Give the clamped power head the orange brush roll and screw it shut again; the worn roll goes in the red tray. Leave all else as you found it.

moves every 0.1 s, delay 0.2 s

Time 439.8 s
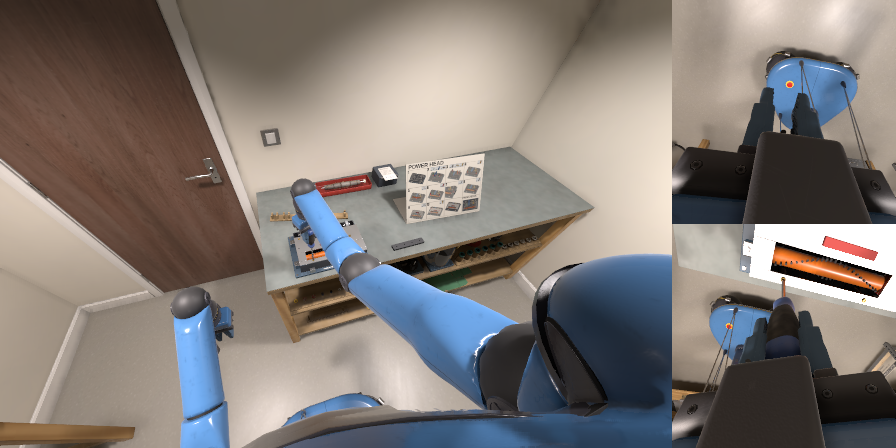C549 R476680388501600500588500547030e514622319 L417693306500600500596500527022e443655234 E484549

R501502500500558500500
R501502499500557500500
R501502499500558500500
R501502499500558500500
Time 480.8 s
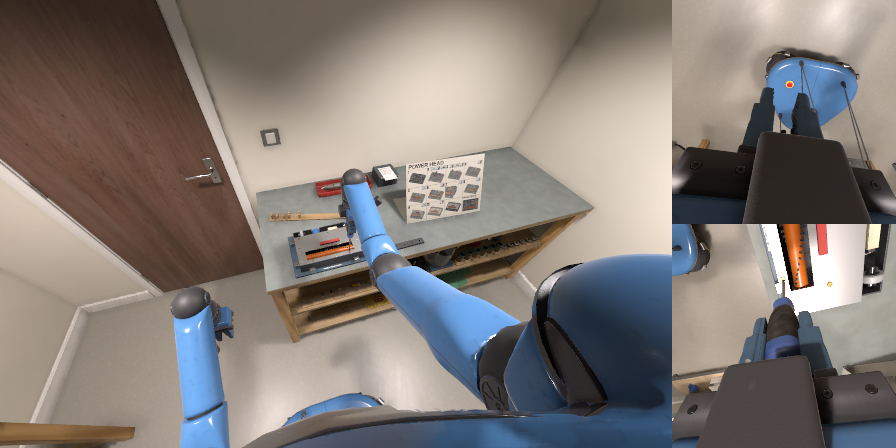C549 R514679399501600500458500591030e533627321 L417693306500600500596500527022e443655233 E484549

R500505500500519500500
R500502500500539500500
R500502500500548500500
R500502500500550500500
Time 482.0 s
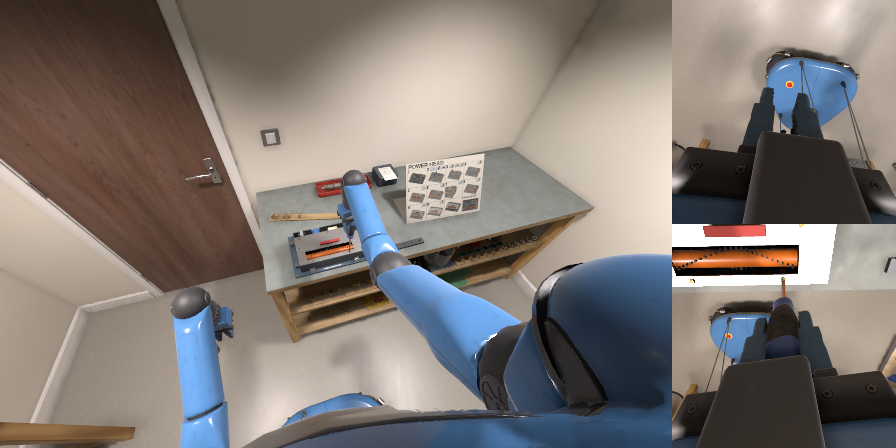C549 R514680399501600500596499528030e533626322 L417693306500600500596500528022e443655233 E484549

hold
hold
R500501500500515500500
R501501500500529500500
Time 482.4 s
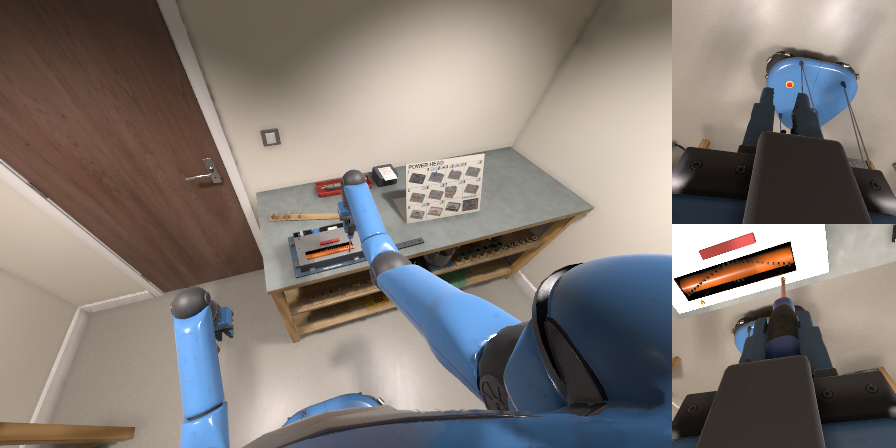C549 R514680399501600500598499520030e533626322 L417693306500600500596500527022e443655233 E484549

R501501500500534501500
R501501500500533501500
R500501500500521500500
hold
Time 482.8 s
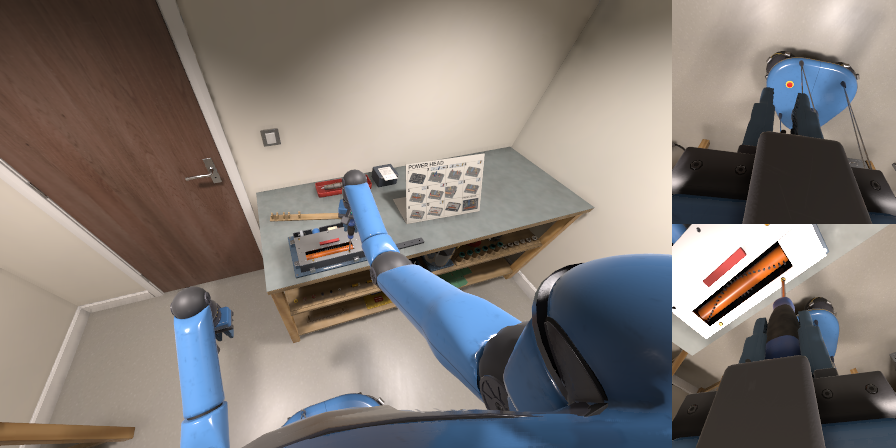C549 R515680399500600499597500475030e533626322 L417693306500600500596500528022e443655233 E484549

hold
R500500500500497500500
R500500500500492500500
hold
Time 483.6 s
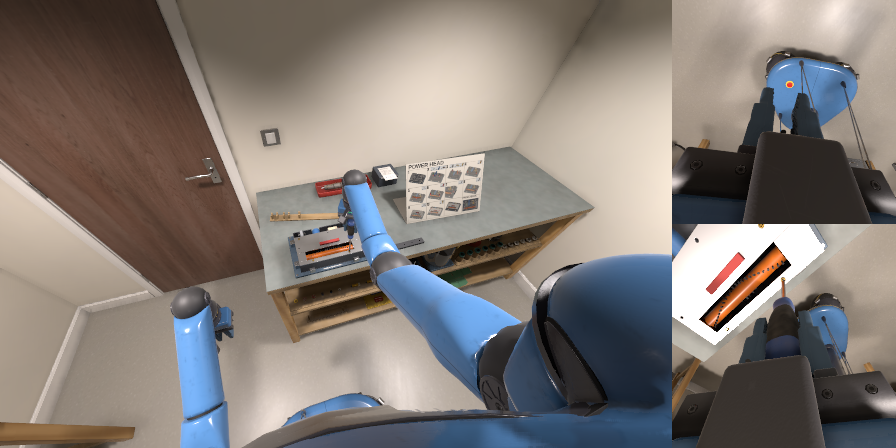C549 R515680399501600499597499476030e533626322 L417693306500600500596500527022e443655233 E484549

R500484500
R500481500
R500483499
R500489500
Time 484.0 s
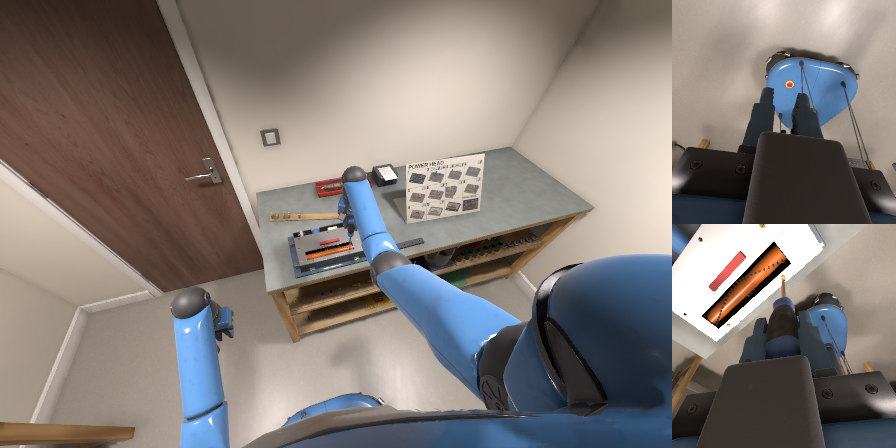C549 R515675399500600499597499476030e533626322 L417693306500600500596500527022e443655233 E484549

hold
hold
hold
hold
B504503500
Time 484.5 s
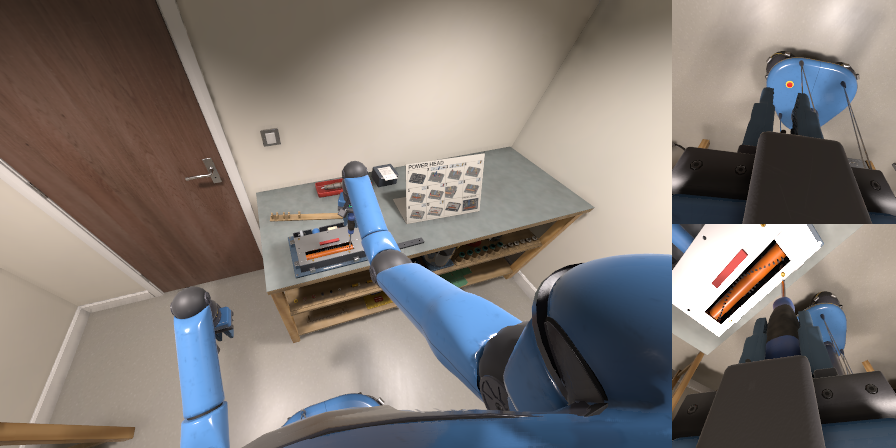C549 R514672399501600499597499476030e533625323 L417693306500600500596500527022e443655233 E484549

B510509500
B517516500
B522521500
B527525500
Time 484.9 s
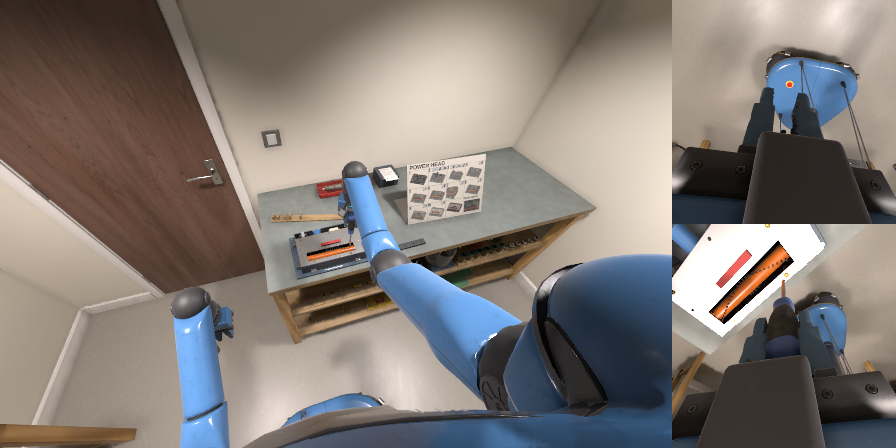C549 R514672400500600499597500476030e531626324 L416692307499600500596501527022e441655234 E484549

B529527499
B530528499
B528527500
B525523500
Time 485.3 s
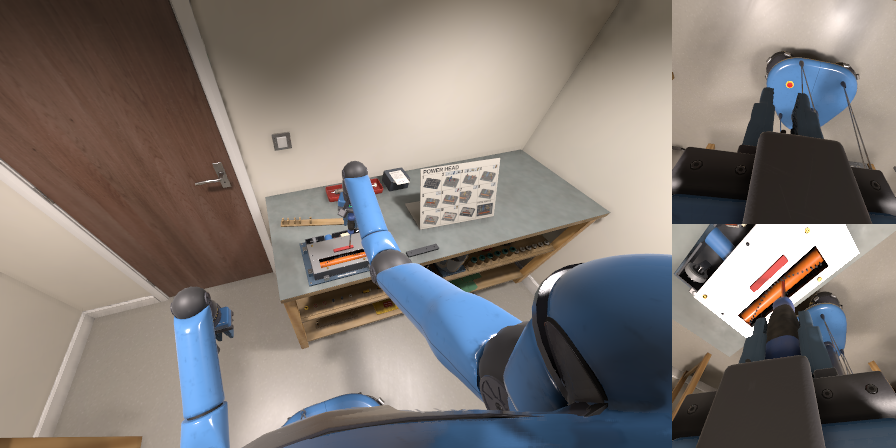C549 R515673399501600499597499476030e534625322 L418693306500600500596500528022e444655233 E484549

R502498498 B521519499
B516514500
B509508500
hold
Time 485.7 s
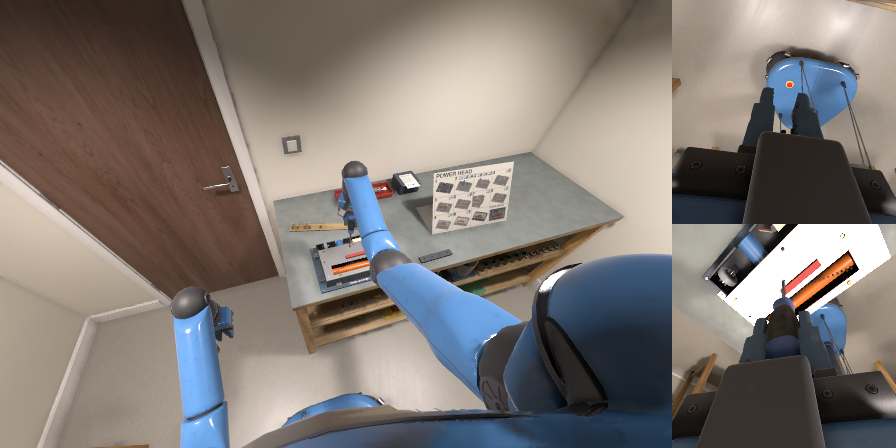C549 R515672399501600499597499476030e534625322 L418693306500600500596500528022e444655233 E484549

hold
hold
hold
hold
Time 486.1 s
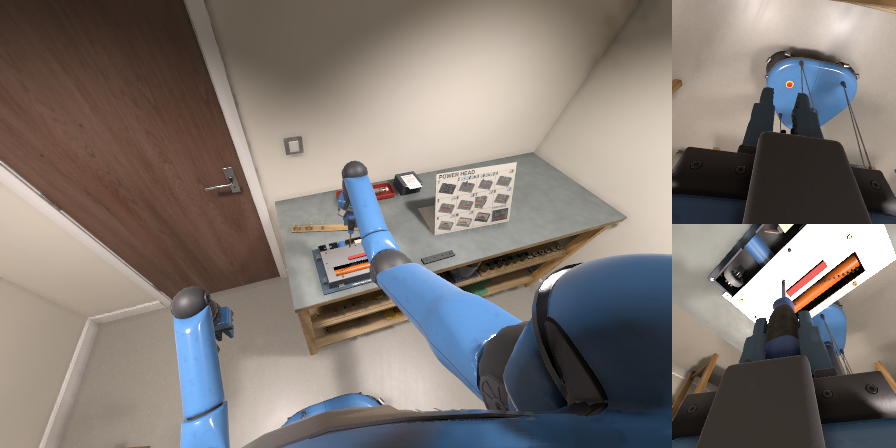C549 R514672399500600499597499476030e532625323 L417693306500600500596500527022e442655234 E484549

hold
hold
hold
hold
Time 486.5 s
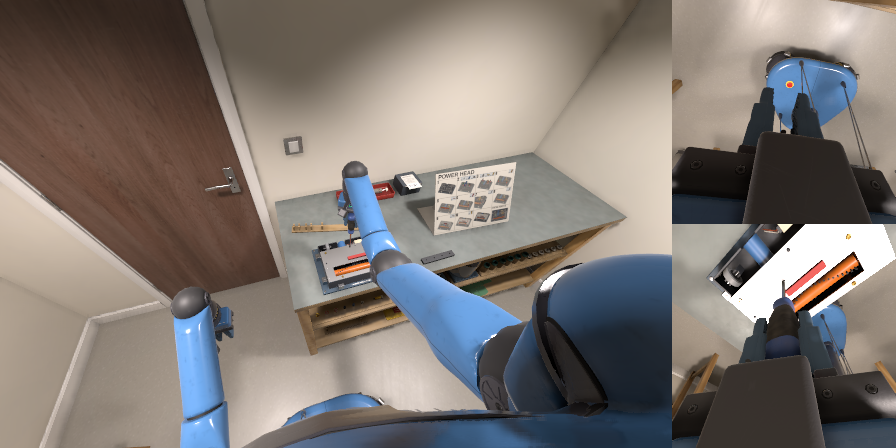C549 R515672399501600499597499476030e533625322 L418693306500600500596500528022e443655233 E484549

hold
R508500500500477500500
R514501502500454500500
R517501503500447500500
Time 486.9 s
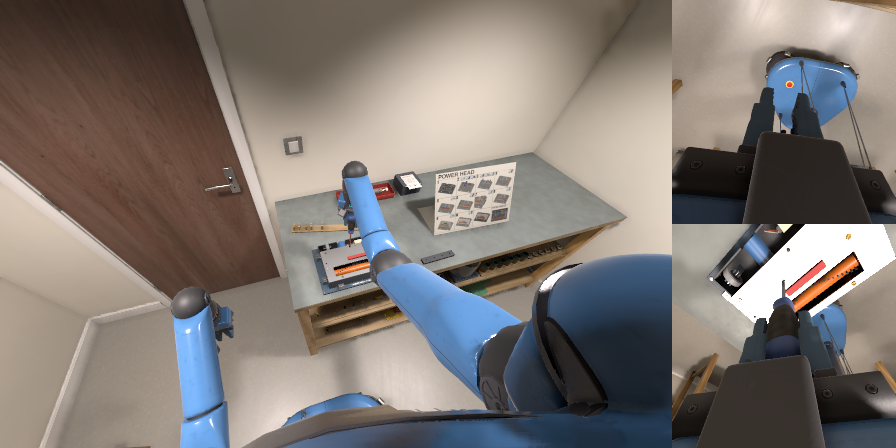C549 R516672399501600499600499490030e533626323 L417693306500600500596500527022e443655234 E484549

R518500502500446500500
R518501501500446500500
R518501501500446500500
R517500501500446500500
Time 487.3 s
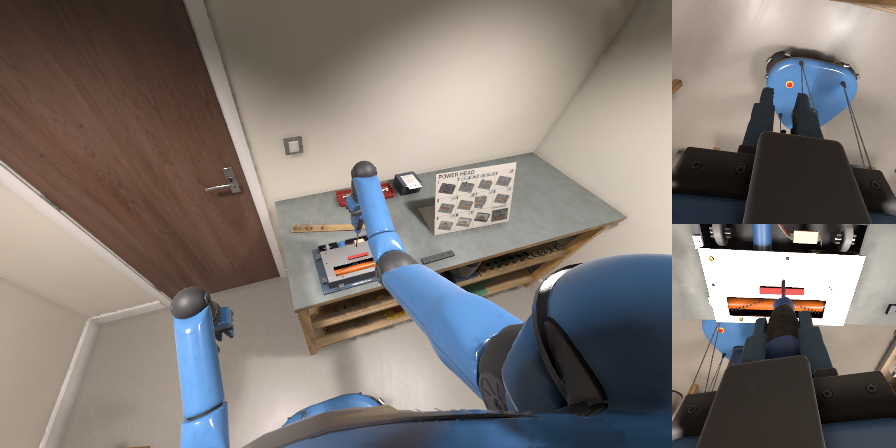C549 R524673400500600500575500566030e537627322 L417693306500600500596500527022e443655233 E484549

R517500501500446500500
R517501500500446500500
R517501500501446500500
R517500500501446500500
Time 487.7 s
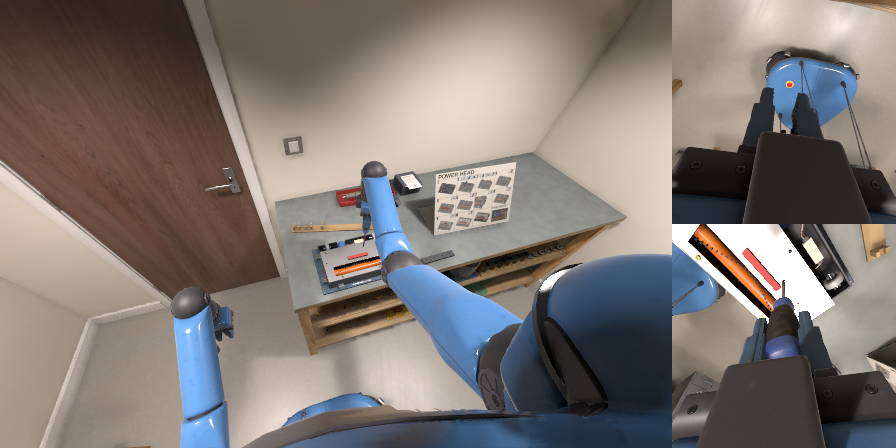C549 R531674401500600500503500600030e541627323 L417693306500600500596500527022e443655233 E484549

R517500500501446499500
R518500500500446499500
R517501499500447499500
R515504499500453500500
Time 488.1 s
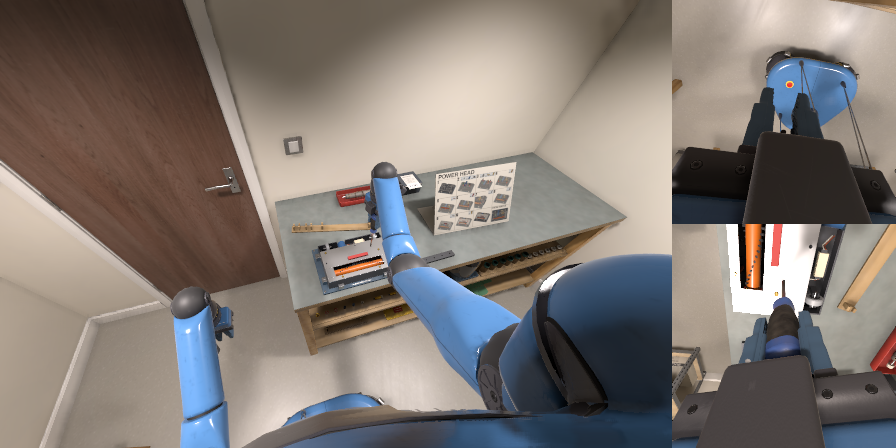C549 R539674401500600501428500570030e544628322 L417693306500600500596500527022e443655233 E484549

R512507499500461500500
R507504500500478500500
R502501500501493500500
hold
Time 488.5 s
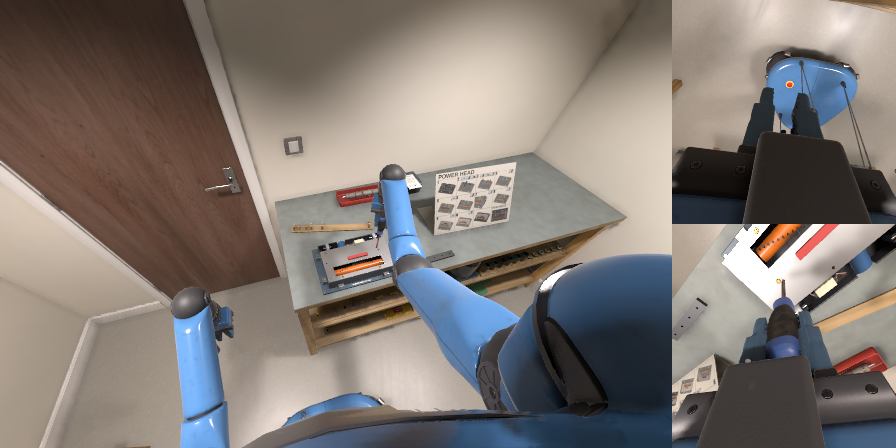C549 R544676401500600500402500521030e546629321 L417693306500600500596500527022e443655233 E484549

R499499499500500500500
R500499500
R504502501499499500500
R507505502
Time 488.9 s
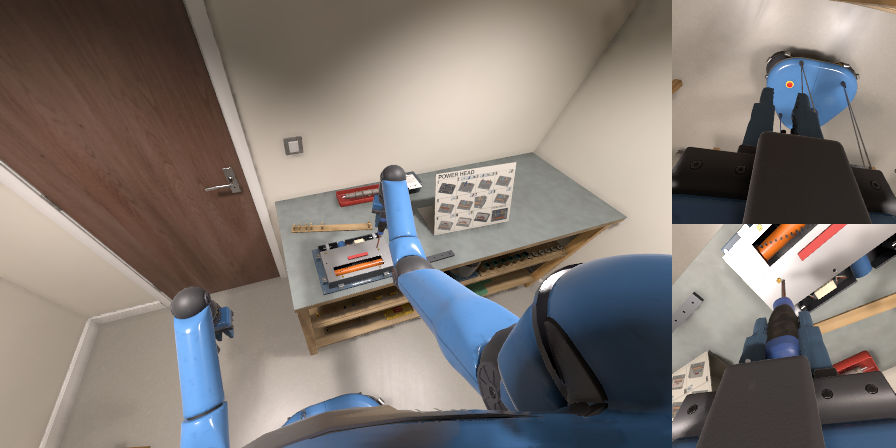C549 R544676401500600501402499520030e547629321 L417693306500600500596500528022e443655233 E484549

R505506501500499500500
R502506500
R501505499
R500503499500504499500
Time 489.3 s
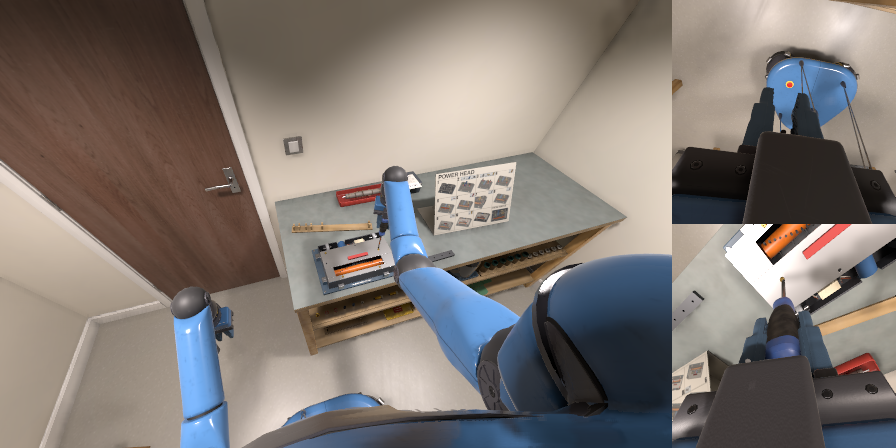C549 R546679401500600500402500519030e547629322 L417693306500600500596500527022e443655233 E484549

R499502499500523500500
R499502500500544500500
R500502500500553501500
R500502500500555501500
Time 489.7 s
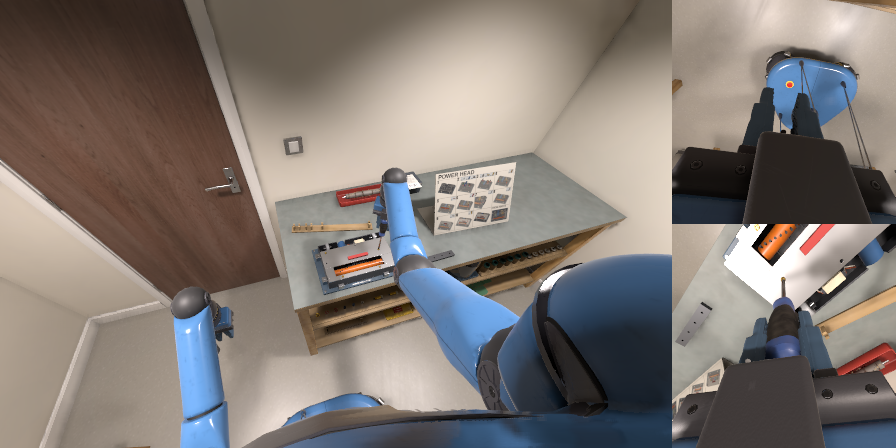C549 R546679402501600501414500551030e547629322 L417693306500600500596500528022e443655234 E484549

R500502500500555501500
R499502500499555500500
R499502500499555500500
R500501500500555500500
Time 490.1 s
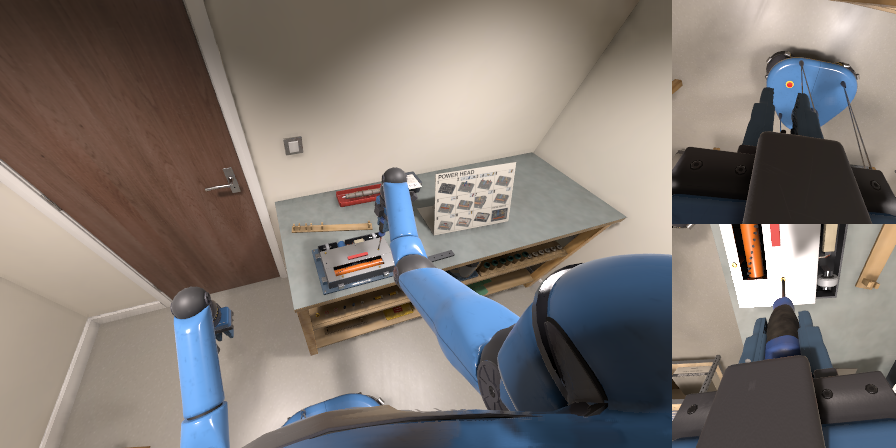C549 R546679402501600500479500598030e547628322 L417693306500600500596500528022e443655234 E484549

R500501500500555500500
R500501500500555500500
R500501500500555500500
R501501500500555501500
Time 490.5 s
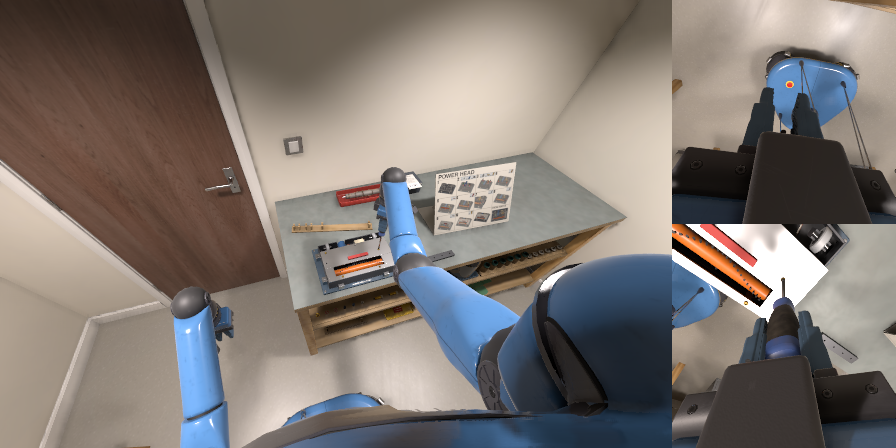C549 R546679402501600500559499581030e547628322 L417693306500600500596500527022e443655233 E484549

R501501500500554501500
R500501499500554500500
R500501499500555500500
R500501500500555501500
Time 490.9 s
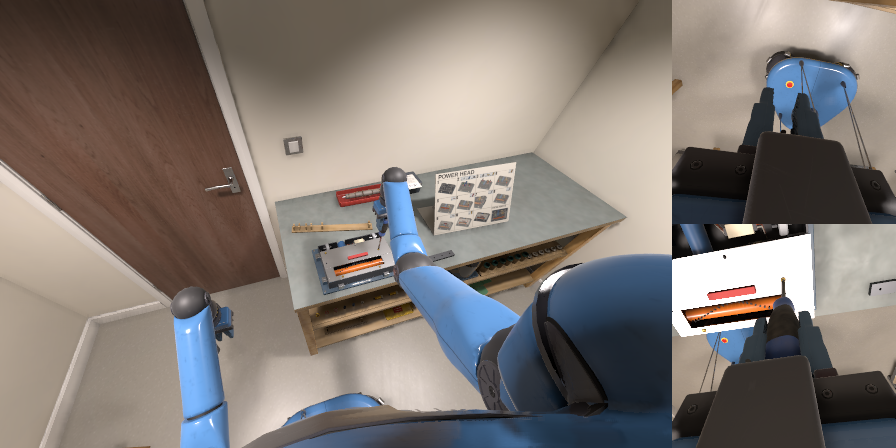C549 R546679402501600500599499511030e547628322 L417693306500600500596500528022e443655233 E484549

R500501500500555501500
R500501499500555500500
R500501499500554500500
R500501499500555501500
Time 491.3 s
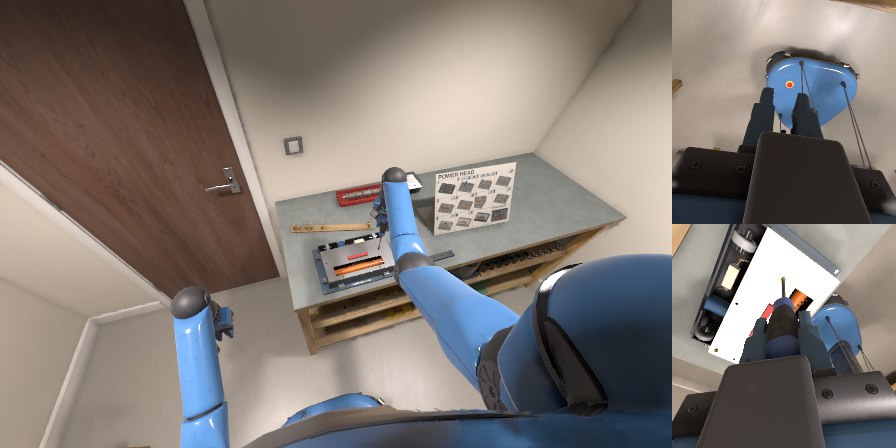C549 R546680402500600500574499433030e547628322 L417693306500600500596500527022e443655233 E484549

R500501499500555501500
R500501499500554501500
R500501499500555501500
R500501499500555500500
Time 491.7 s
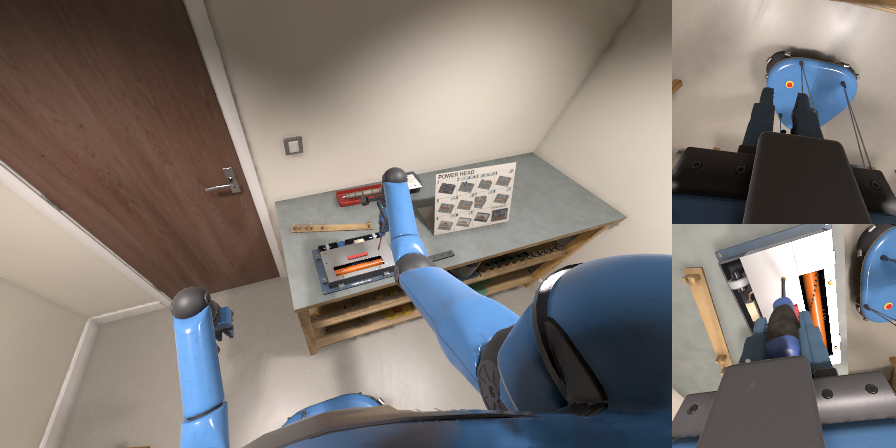C549 R546680402500600500501500400030e548628322 L417693306500600500596500527022e443655233 E484549

R500501499499554500500
R500501499499555500500
R500501499500555500500
R500501499500551500500
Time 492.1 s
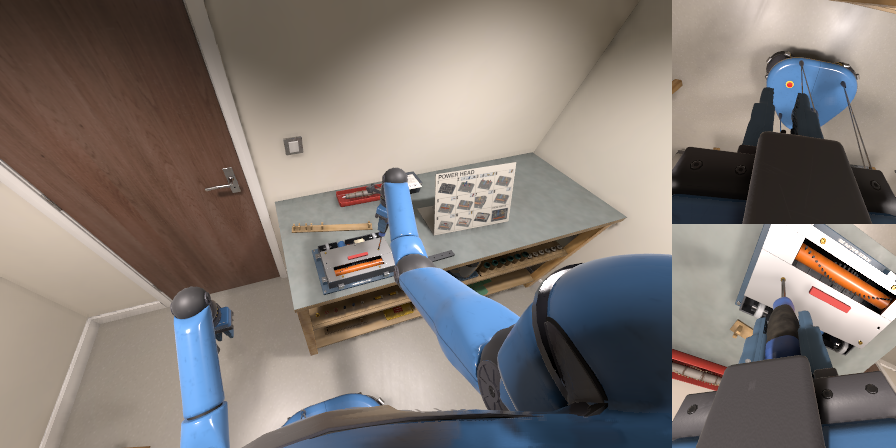C549 R546680402500600500426500433030e548628322 L417693306500600500596500527022e443655233 E484549

R500501499500531500500
R500501500500511500500
hold
hold
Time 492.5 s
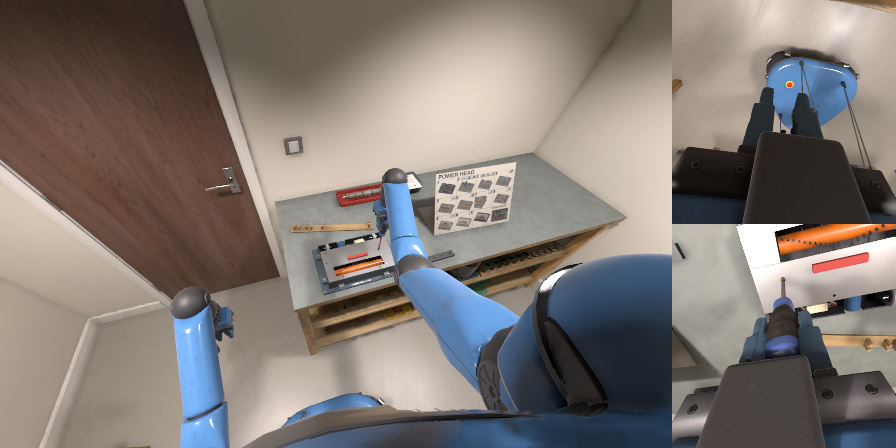C549 R546680401500600501403500476030e547629322 L417693306500600500596500528022e443655234 E484549

R500497500499496500500
R500493500499490500500
R500493500499472500500
R500496500500453501500
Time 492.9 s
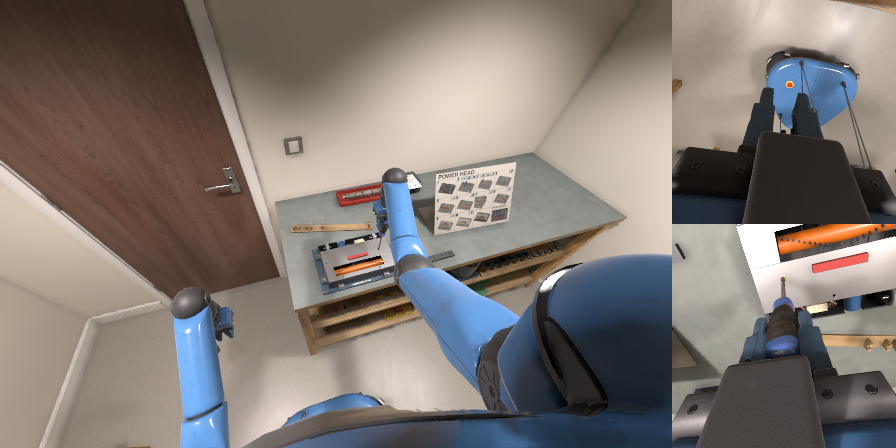C549 R546679401500600500405500470030e547628322 L417693306500600500596500527022e443655233 E484549

R500499499500446501500
R501499500500444500500
R501499500500444500500
R500499501500444500500
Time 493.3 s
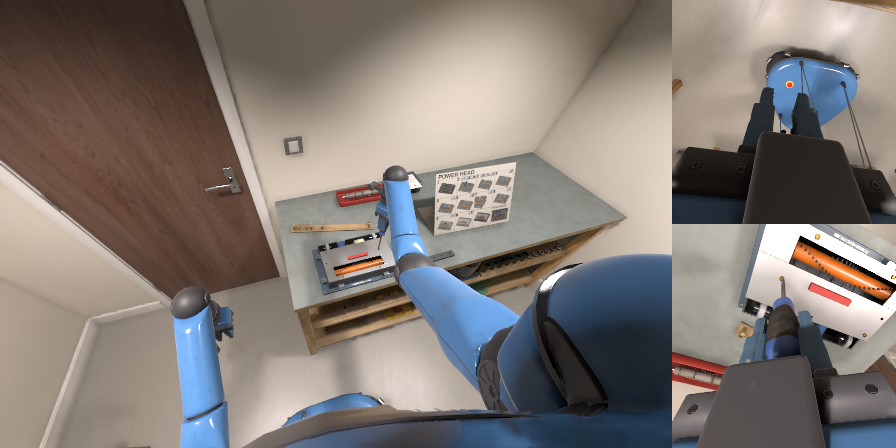C549 R546678401500600499453499412030e548628322 L417693306500600500596500527022e443655233 E484549

R500500501500444500500
R500500500500444500500
R500499500500444500500
R500499500500443500500
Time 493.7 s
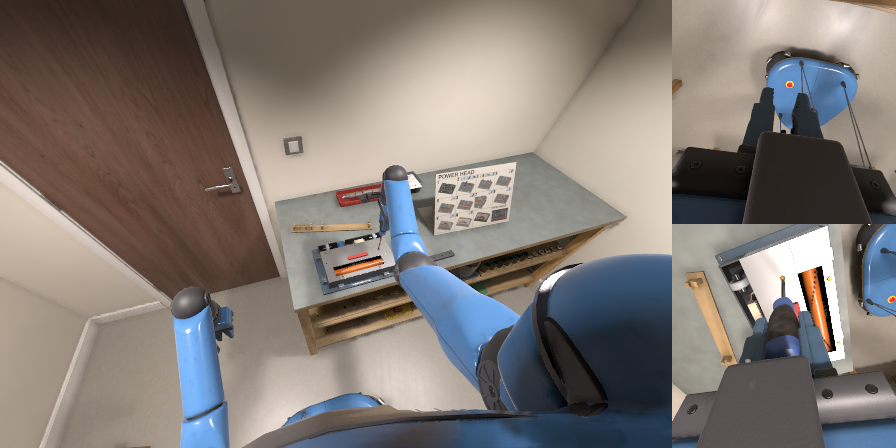C549 R546678402500600499536499407030e548628322 L417693306500600500596500528022e443655233 E484549

R500499500500443500500
R499499500500444500500
R499499500500444500500
R500500500500444500500
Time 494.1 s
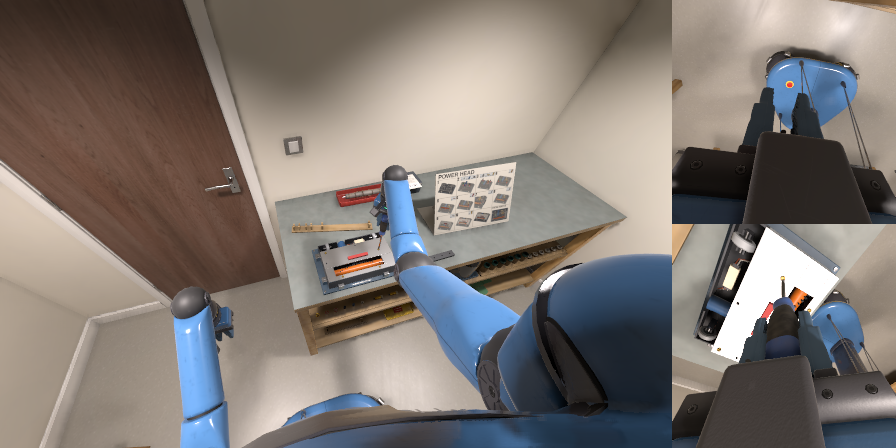C549 R546678402500600499594499467030e547628323 L417693306500600500596500527022e443655233 E484549

R500500499500444500500
R499499499500444500500
R499499499500444500500
R500499500500444499500
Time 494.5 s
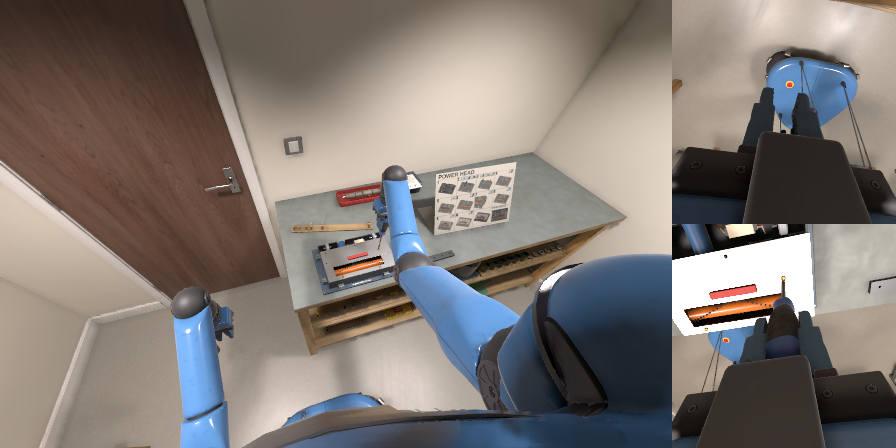C549 R546678402500600500587500549030e547628322 L417693306500600500596500527022e443655233 E484549

R500500500500444499500
R500500499500443500500
R500499499500443500500
R500500499500448500500
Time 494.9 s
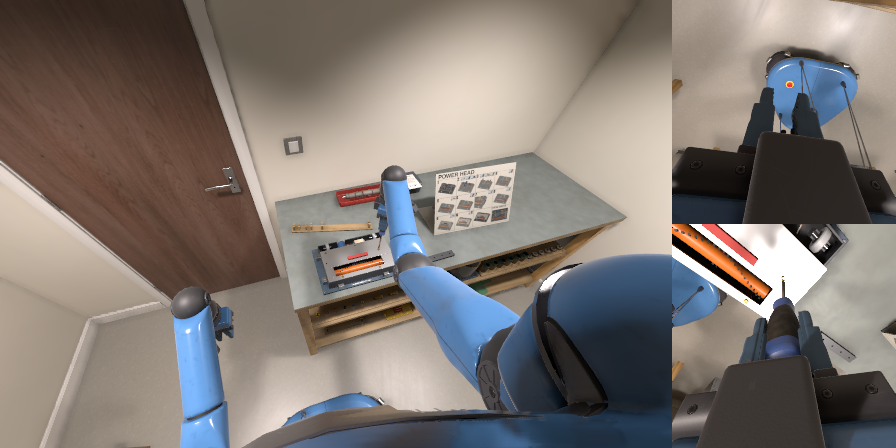C549 R546678402501600500519500598030e547628322 L417693306500600500596500527022e443655233 E484549

R500504499500468500500
R500507499500493500500
R500505500500522500500
R500502500500545500500
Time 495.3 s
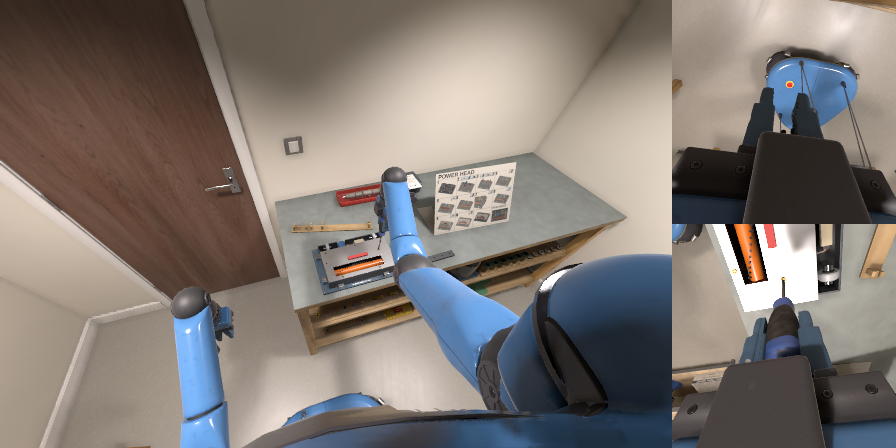C549 R546679402501600501472500596030e547629322 L417693306500600500596500528022e443655233 E484549

R500501500500555500500
R500501500500557500500
R500501500500558500500
R500501500500557501500
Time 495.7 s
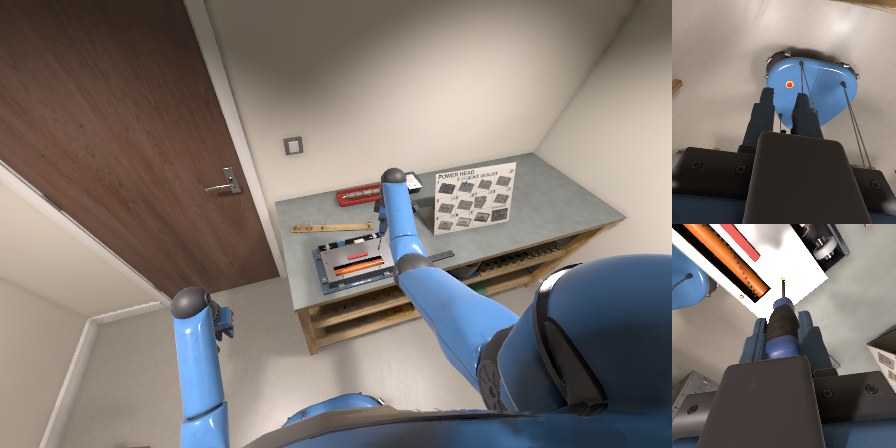C549 R546680402501600500546499589030e547628322 L417693306500600500596500527022e443655233 E484549

R501501500500557501500
R501501500500557501500
R500501500500557500500
R500501500500557500500
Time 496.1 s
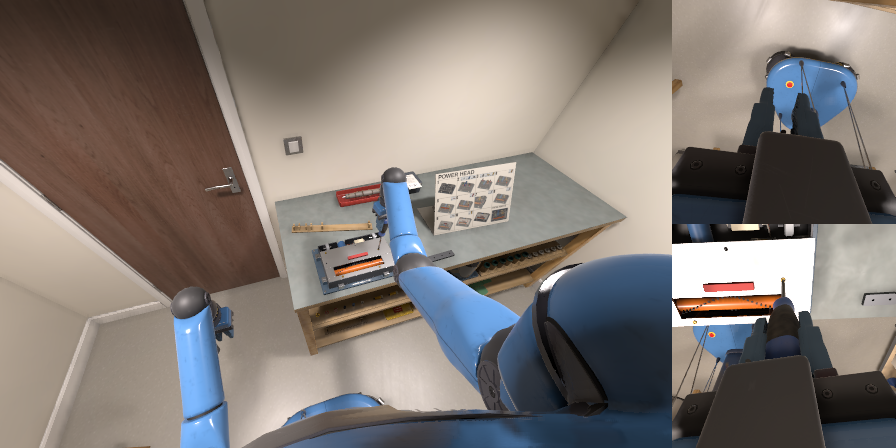C549 R546680402501600500598499522030e547628322 L417693306500600500596500527022e443655233 E484549

R500501499500557500500
R501501499500556501500
R501501499500556501500
R500501499500557501500
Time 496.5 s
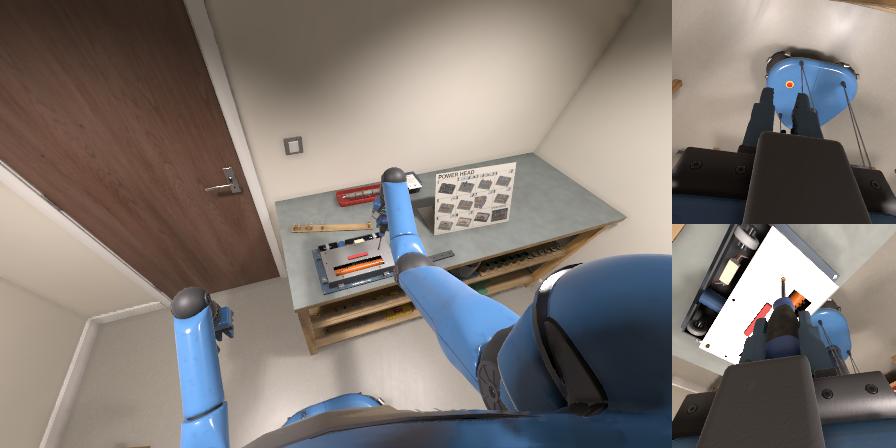C549 R546680402501600500580499440030e547628322 L417693306500600500596500527022e443655233 E484549

R500501499500557500500
R500501499499557500500
R500501499500557501500
R500501499500557501500
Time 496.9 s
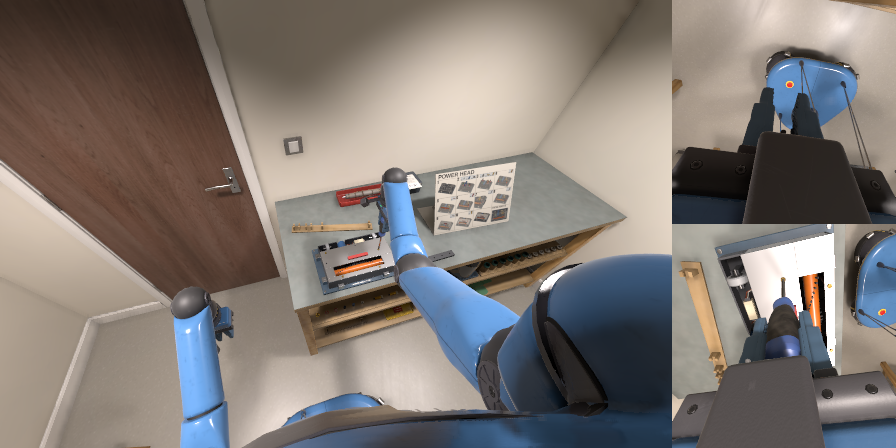C549 R546680402500600500505500400030e547628322 L417693306500600500596500528022e443655233 E484549

R500501499500557500500
R500501499500557500500
R500501499500557500500
R500501500499553500500
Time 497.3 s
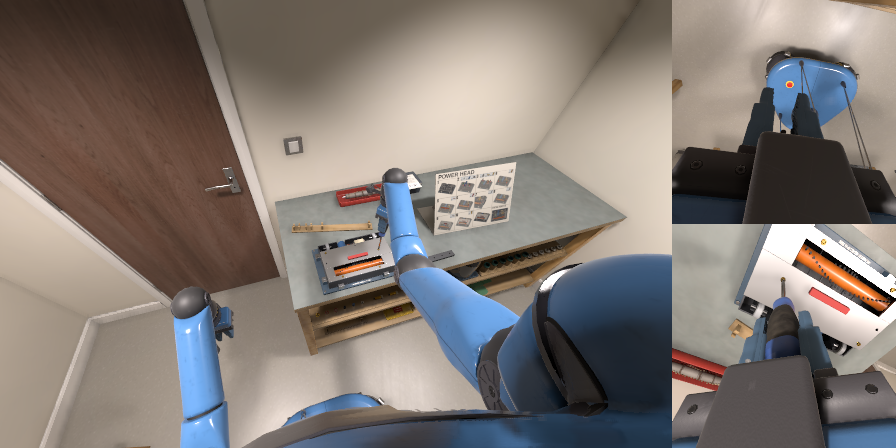C549 R546680401500600500427500431030e547629322 L417693306500600500596500527022e443655233 E484549

R500501500499533500500
hold
R500501499500502500500
hold
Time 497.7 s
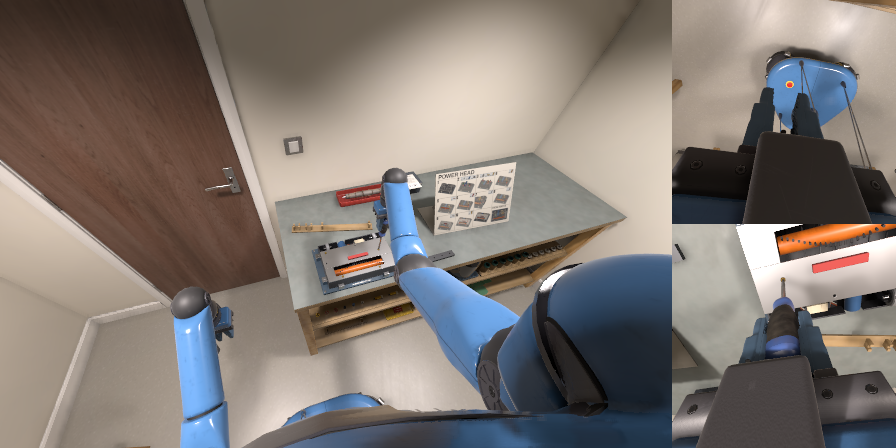C549 R546680402500600500403500476030e548628322 L417693306500600500596500527022e443655233 E484549

hold
R500497500499496500500
R500493500499490500500
R500493500499472500500
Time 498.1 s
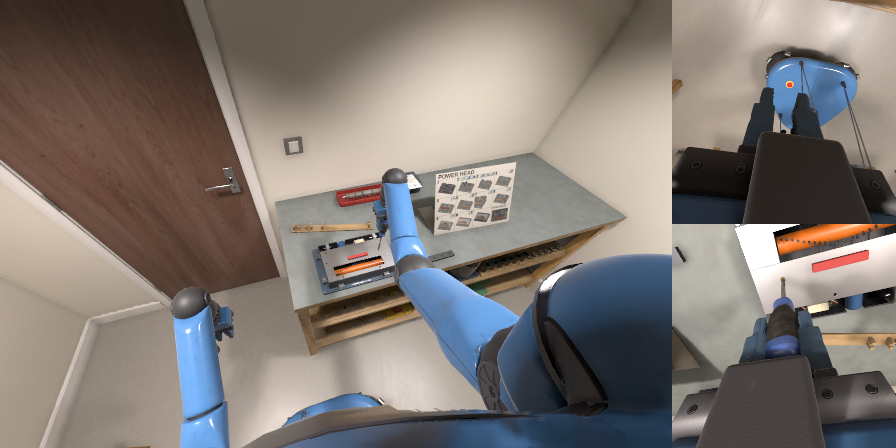C549 R546680401500600500403500474030e547629322 L417693306500600500596500528022e443655233 E484549

R500497500500453500500
R500499500500445501500
R501499500500444501500
R501499500500444500500
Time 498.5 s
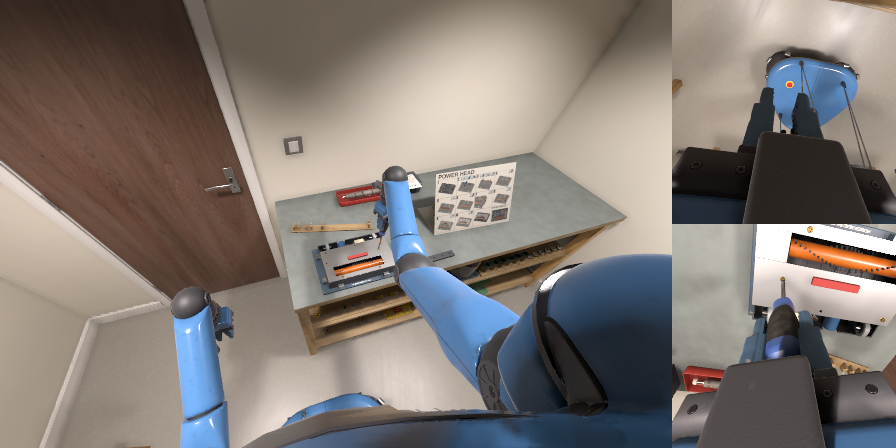C549 R546678401500600499435499424030e548628322 L417693306500600500596500528022e443655233 E484549

R500499500500444500500
R500499500500444500500
R500499500500444500500
R500499500500444500500
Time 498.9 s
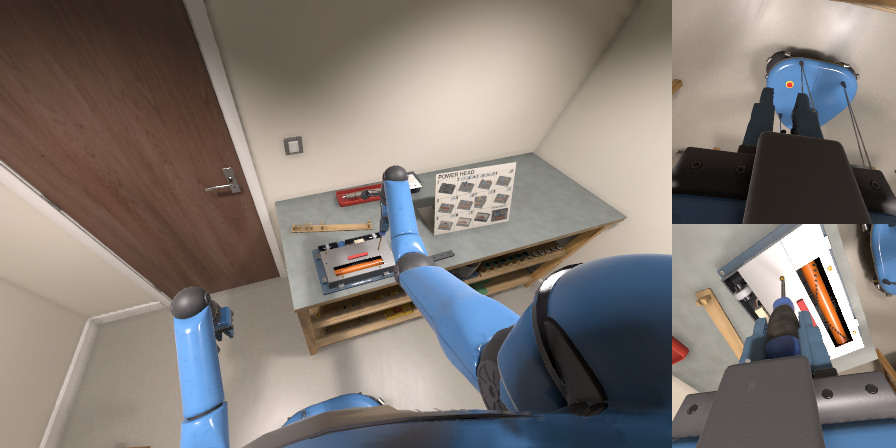C549 R546678401500600499515499401030e548628322 L417693306500600500596500527022e443655233 E484549

R500499500500443500500
R500500500500443500500
R499500500500444500500
R499499500500444500500
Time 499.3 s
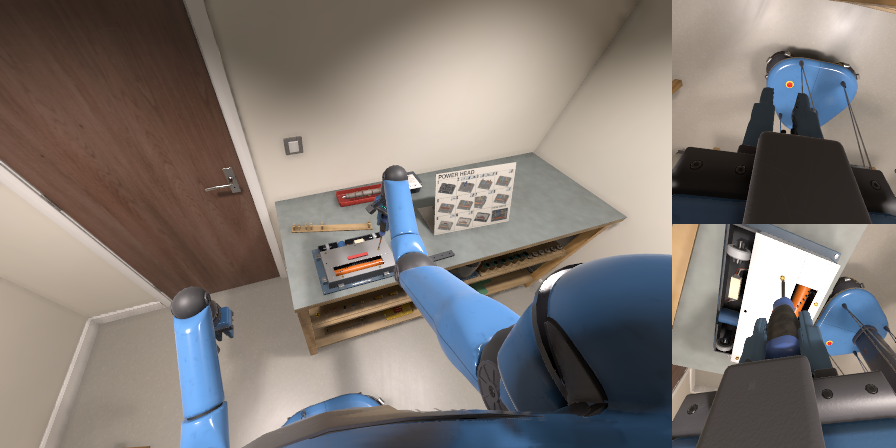C549 R546678402500600499585499448030e547628323 L417693306500600500596500527022e443655233 E484549

R499499500500444500500
R500499500500444500500
R500500500500444500500
R500500500500443500500
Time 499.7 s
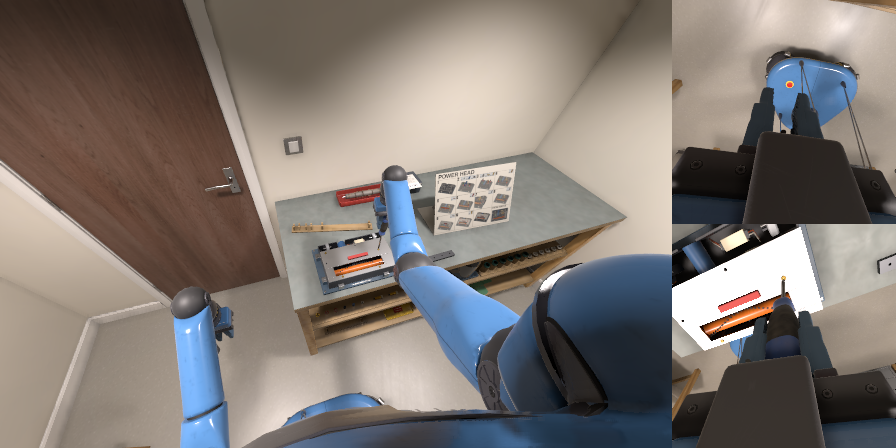C549 R546678402500600499595500530030e547628322 L417693306500600500596500527022e443655233 E484549

R500499499500444500500
R500499499500444500500
R499499499500444499500
R499499499500444499500
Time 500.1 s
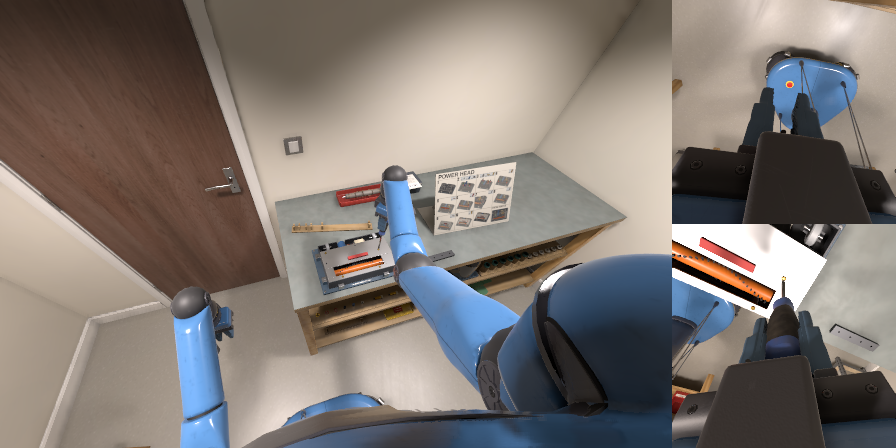C549 R546678402500600500540500592030e547628322 L417693306500600500596500527022e443655233 E484549

R500500499500447500500
R500504500500467500500
R500507500500493500500
R500505500500522500500
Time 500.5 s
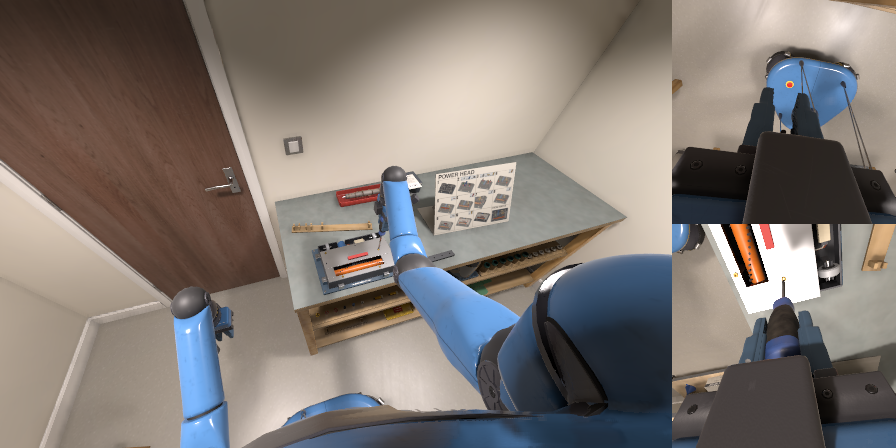C549 R546679402501600500470500596030e547628322 L417693306500600500596500527022e443655233 E484549

R500502499500545500500
R500501499500556500500
R500501500500557501500
R501501500500557501500
